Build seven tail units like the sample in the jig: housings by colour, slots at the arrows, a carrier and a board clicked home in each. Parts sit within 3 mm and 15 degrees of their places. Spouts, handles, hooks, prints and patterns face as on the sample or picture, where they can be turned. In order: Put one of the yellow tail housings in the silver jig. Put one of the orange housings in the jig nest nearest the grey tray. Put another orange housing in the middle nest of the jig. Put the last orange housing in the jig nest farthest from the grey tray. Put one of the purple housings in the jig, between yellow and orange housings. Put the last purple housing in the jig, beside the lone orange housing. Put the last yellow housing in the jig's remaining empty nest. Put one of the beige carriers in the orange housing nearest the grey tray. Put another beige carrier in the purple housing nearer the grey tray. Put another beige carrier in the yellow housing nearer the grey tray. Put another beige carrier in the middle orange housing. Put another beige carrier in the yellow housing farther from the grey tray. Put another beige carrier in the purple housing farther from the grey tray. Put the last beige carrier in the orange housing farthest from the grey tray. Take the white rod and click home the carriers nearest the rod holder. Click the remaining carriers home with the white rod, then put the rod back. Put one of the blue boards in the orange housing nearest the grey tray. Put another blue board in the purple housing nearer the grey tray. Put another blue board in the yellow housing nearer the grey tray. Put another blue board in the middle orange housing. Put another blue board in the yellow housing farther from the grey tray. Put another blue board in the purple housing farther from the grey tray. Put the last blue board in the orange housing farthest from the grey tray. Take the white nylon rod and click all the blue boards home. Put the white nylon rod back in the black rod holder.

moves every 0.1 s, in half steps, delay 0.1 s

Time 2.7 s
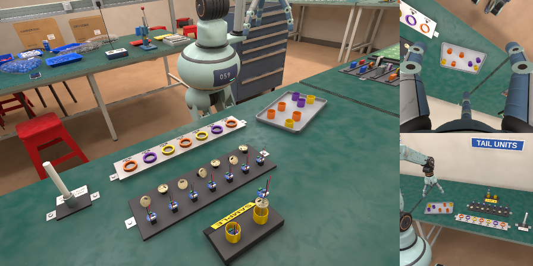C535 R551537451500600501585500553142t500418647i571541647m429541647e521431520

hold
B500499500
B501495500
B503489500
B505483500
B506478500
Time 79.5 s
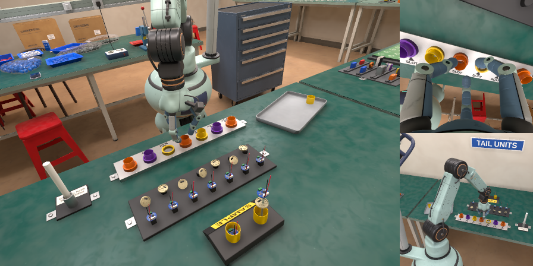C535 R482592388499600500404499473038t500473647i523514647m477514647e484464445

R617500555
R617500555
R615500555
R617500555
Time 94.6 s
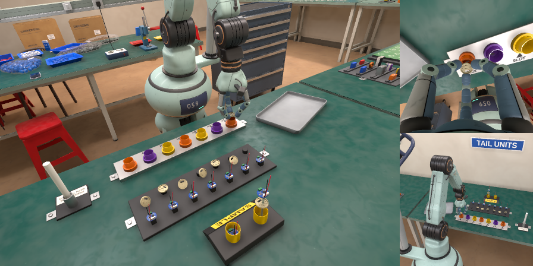C535 R519594413500600500406500535021t500482646i516509647m484509646e497460457

hold
R500500500500500500500
R498508498500504500500
R498514498500506500500
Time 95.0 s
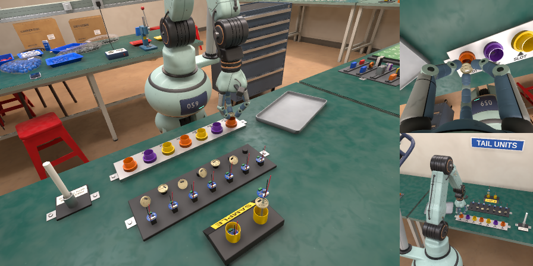C535 R519594413500600500406500535021t500482646i516509647m484509646e497460457

R500514498
R500510500
R500510500
R500512500
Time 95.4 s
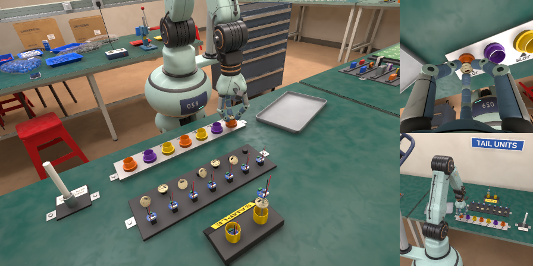C535 R519597412500600500407500537021t500482646i516509647m484509646e498461455

hold
hold
Ri498499499m501499500
Rt500501500i499500500m501500500
R500510500t500499500i501501500m499501500
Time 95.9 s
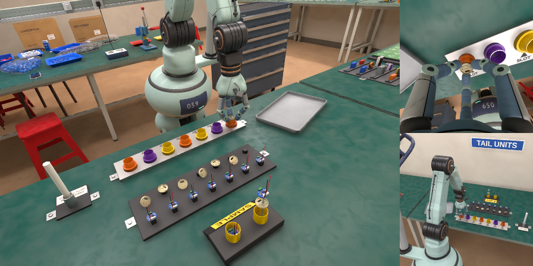C535 R519597412500600500407500537021t500482646i516509646m484509645e498461454

Rt500496500i503502500m497502500
Rt500495500i504502500m496502500
hold
Rt500498500i502501500
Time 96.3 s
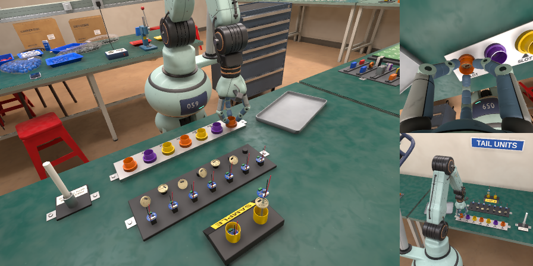C535 R519598412500600500407500537028t500477646i519511646m481511645e499462454

hold
Rt500499500i501501500m499501501
Rt500499500
Rm499501501
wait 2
R500482500
R499466496
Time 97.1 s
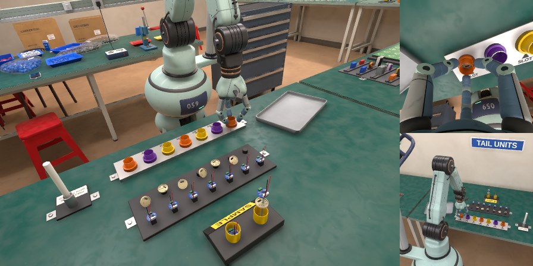C535 R519598413500600500407500537033t500475646i521512646m479512646e499462454

R498466476500502500500
R497476450500504500500
R498486419500504500500
R496490399500506500500
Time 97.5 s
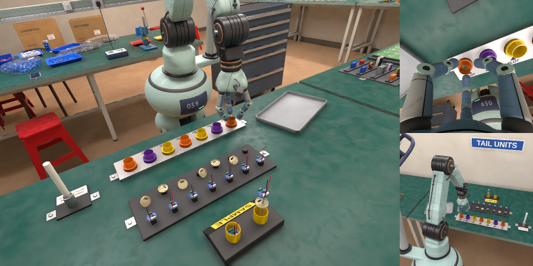C535 R518591405500600500408500539033t500475646i521512646m479512646e497460455

R494492383500506500500
R493492381500506500500
R495492389500506500500
R495492403498506500500
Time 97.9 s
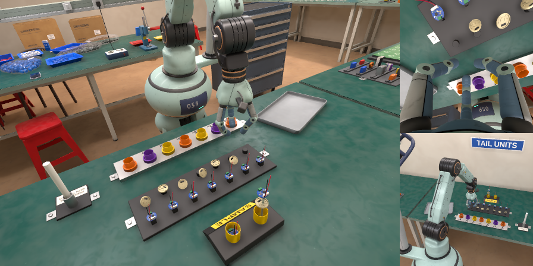C535 R517589380500600501410500543033t500475646i521512646m479512646e497468443

R498496429498506500500
R497500450498506500500
R499500474
hold
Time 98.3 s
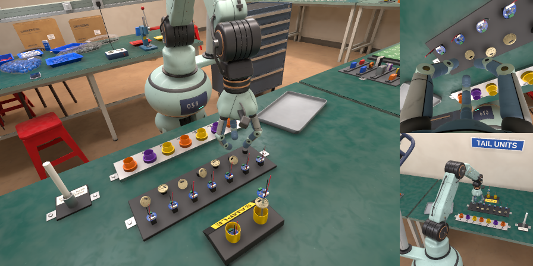C535 R516589366500600501412500547033t500475646i521512646m479512646e498475434

hold
hold
R503516508505482493500
R508532513512464486500
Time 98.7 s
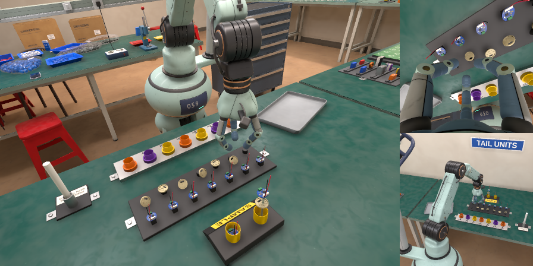C535 R517589366501600501411500545033t500475646i521512646m479512646e498476434

R509536515515458483500
R507536515515462483500
R504536511508476488500
R501532504503492495500
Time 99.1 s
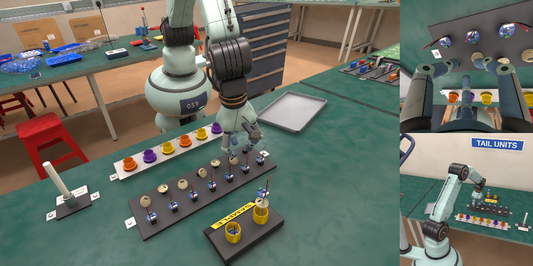C535 R519597369511599513402508519033t500475646i521512646m479512646e497481429

R500522502
R498510502
R497504507i501502501
R495498509i501503502
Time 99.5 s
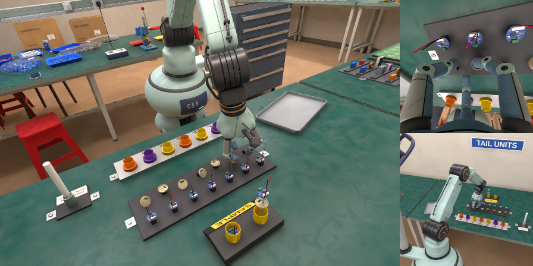C535 R519600370511598513402509517032t500475646i521509645m479512646e497483427

R496494511i500505502
R496494511
R496496511
R496498511i497506500
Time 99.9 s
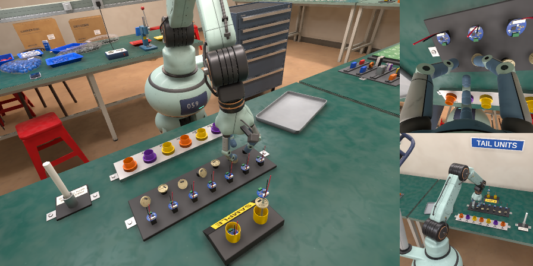C535 R518599371512598513402509517034t500475646i524510647m479512646e497482428

R494500513
R493500516i497505500
R493500516i496507500
R491502516i496507500
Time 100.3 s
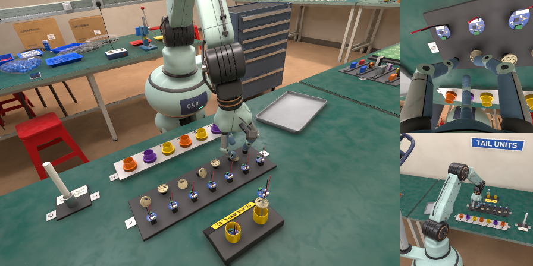C535 R517598374512598513402509517034t500475646i524508646m479512646e496480429

R492502514
R494498511i492511500
R495492509i490513500
R496486501498500502500i493509500
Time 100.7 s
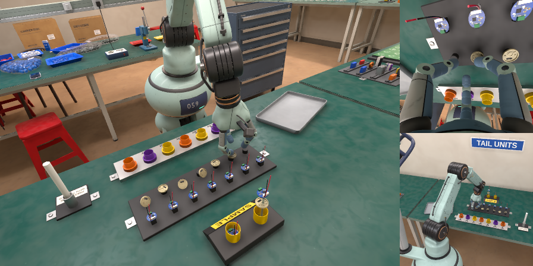C535 R516598376512598513402509517034t500475646i520517647m479512646e496478431

R494484489493500507500i501498500
R490486479486502513500i503494500
R487490474482500515500
R490496475484500513500i502497500
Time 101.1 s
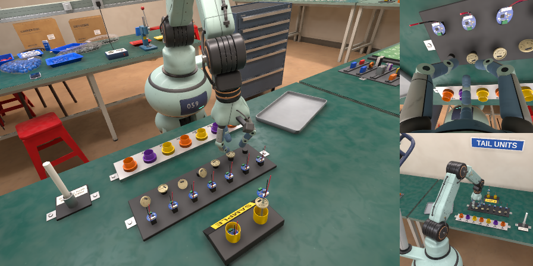C535 R514595373505600506402504517033t500475646i520514647m479512646e496476433

R495498483489500508500
R499500494
hold
hold
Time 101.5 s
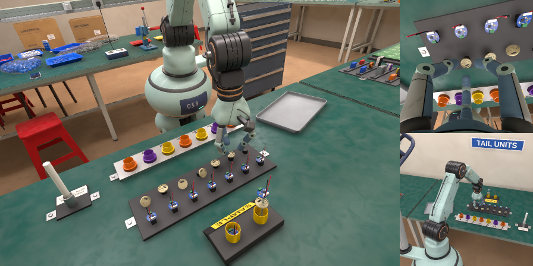C535 R513595370500600500401500517033t500475646i522513647m479512646e497476434

R499506504
R499512508
R499516506
R500516502
R500518500
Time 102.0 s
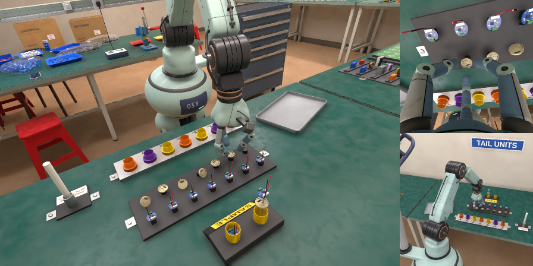C535 R513597371500600500401500517033t500475646i522513647m479512646e497476433

R500520500
R500518500
R500512500
hold
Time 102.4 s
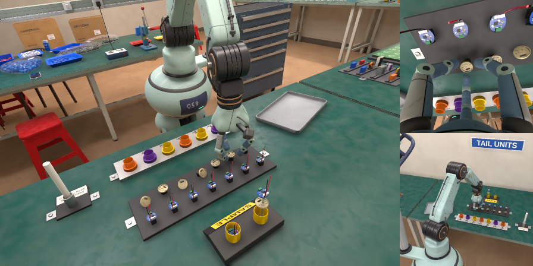C535 R513601371500600500401500517033t500475646i522513647m479512646e498478431

hold
Rt500504500i496497500m504498500
hold
Rt500504500i496497500m504498500
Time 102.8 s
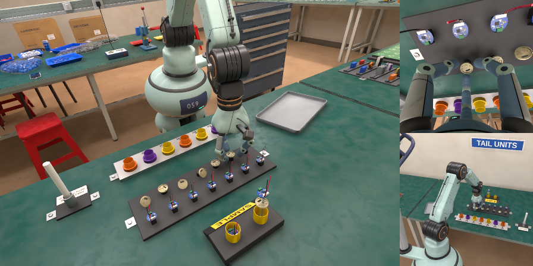C535 R513602371500600500401500517030t500477646i520512647m480512647e498478431

Rt500504500i495497500m504497500
Rt500504500i495498500m504497500
Rt500504500i495498500m504497500
Rt500502499i497498498m503499498
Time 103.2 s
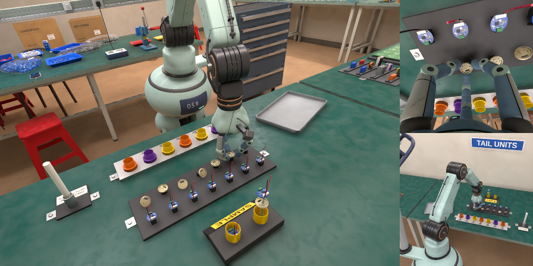C535 R513601371500600500401500517022t500481647i516509647m483509647e498478431

Rm503499498
hold
hold
hold
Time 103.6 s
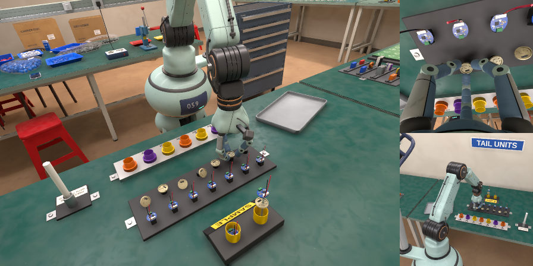C535 R513601371500600500401500517021t500481646i516509646m484509646e498478431

R498486502500502500500
R498472511500504500500
R494470534500506500500
R488474561500510500500
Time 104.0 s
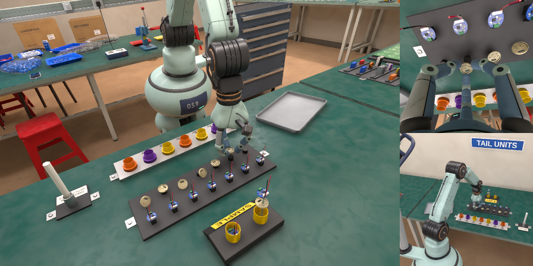C535 R512597374500600500402500520021t500481646i516509646m484509646e497474435

R483480586500516500500
R479484599500518500500
R479490599502518500500
R483494588502516502500
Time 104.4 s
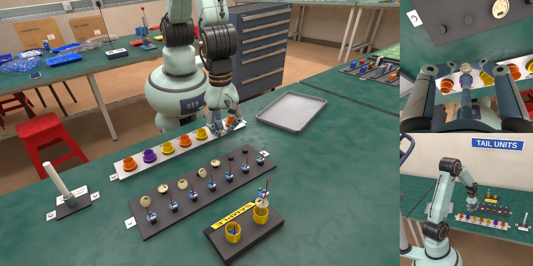C535 R509594392501600499405501530021t500481646i516509646m484509646e495466445

R487500567502514502500
R492506546502512500500
R494506523
hold
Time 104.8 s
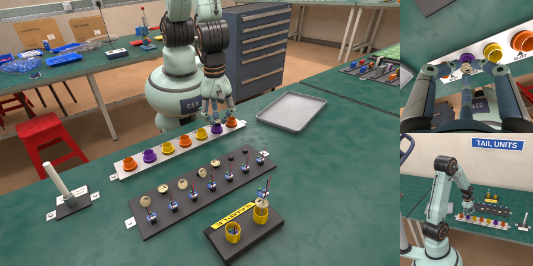C535 R506594405500600500408500539021t500481646i516509646m484509646e493460453

hold
hold
R500506500
R498512500
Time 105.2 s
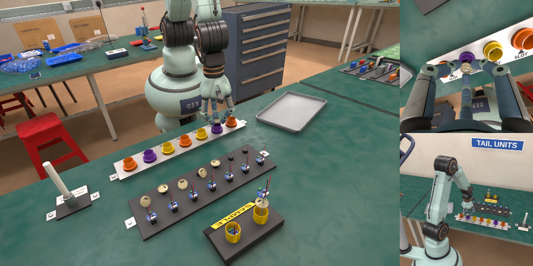C535 R506594405500600500408500539021t500481646i516509646m484509646e493460453

R498514500
R500512498
R500510498
R500510500
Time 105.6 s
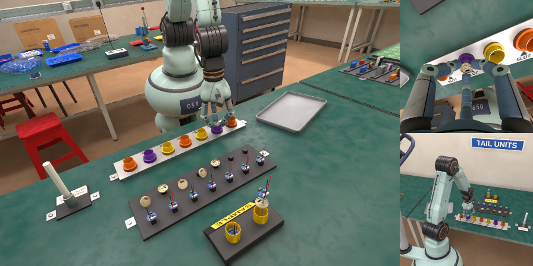C535 R506597405500600500408500539021t500481646i516509646m484509646e494462451

hold
R500508500
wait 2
Rt500501500i499499500m501499500
Rt500501500i500500501m501500500
Rt500498500i502501500m498501500
